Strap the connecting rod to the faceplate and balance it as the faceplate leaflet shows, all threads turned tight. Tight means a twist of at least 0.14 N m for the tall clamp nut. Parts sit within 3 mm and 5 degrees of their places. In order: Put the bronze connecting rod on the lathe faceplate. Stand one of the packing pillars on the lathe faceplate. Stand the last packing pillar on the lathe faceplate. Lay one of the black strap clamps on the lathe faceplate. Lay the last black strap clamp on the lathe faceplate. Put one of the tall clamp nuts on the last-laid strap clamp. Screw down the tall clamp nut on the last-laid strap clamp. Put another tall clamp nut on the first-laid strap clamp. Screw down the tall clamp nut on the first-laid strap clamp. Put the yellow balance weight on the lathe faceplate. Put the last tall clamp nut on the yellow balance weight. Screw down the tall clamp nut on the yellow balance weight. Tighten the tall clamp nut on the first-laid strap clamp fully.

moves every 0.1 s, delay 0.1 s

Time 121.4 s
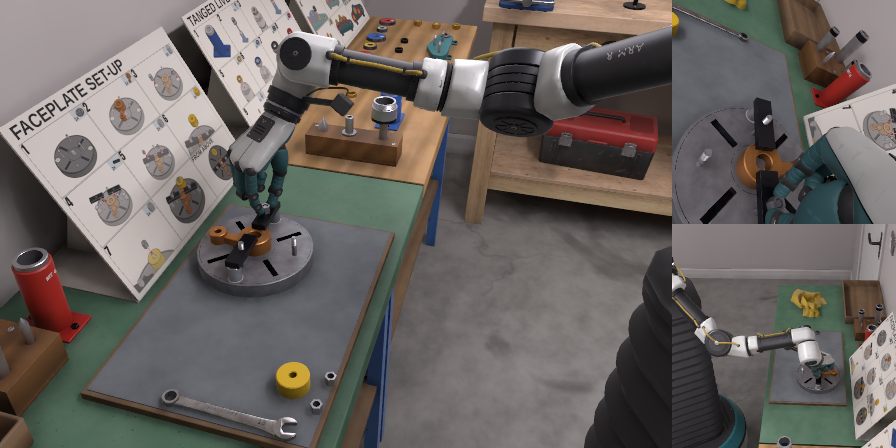C536 R474634452501600501419501441001t514536624i516559626m506544573r490540564l479539558e568584442

R503498499500542501500m500500497r500500497l501500497
R502498499500543501500m500500497r500500497
R502498499500544500500t503512496m500500497r500500497l500500498
R502498499500546500500m500500497r500500497l500500498
R502498499500548500500
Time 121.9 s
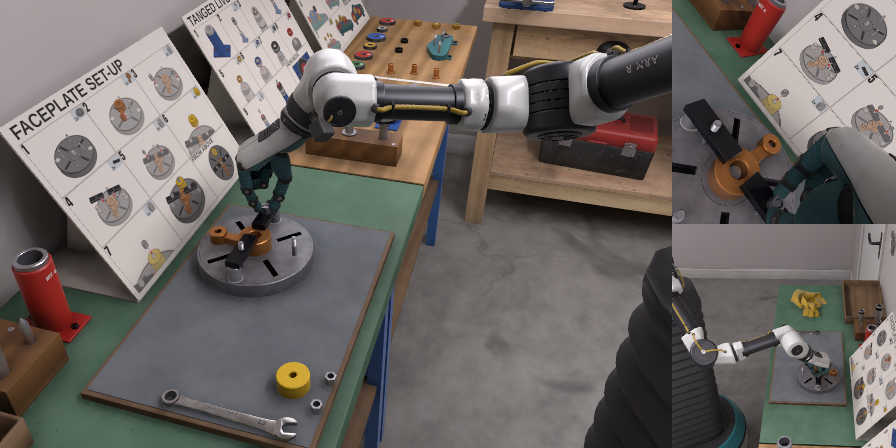C536 R474634452500600500400500500000t514536624i516559626m506544569r490540560l479539555e578588445

R502498499501552500500m500500497r500501497l500501498
R502498499501557500500
R502498499501561500500t501512496m500500497l500501498
R502498498501562499500
R502498498501562499500m500500497r499501499l500501499
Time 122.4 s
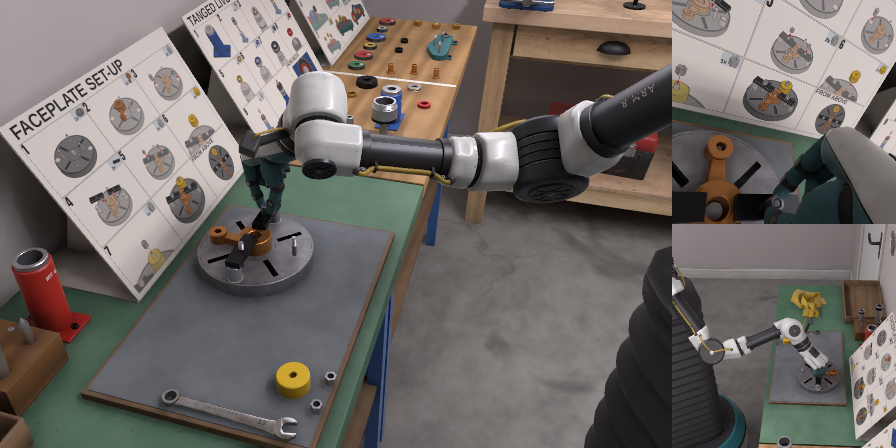C536 R474634452499600499437500578001t516536624i516558626m506544565r490541557l479540552e572601428

R502498498500560499500
R502497498501543499500
R502497498501523499500m500501499r500502499l500501500
hold
R502497498500501499500
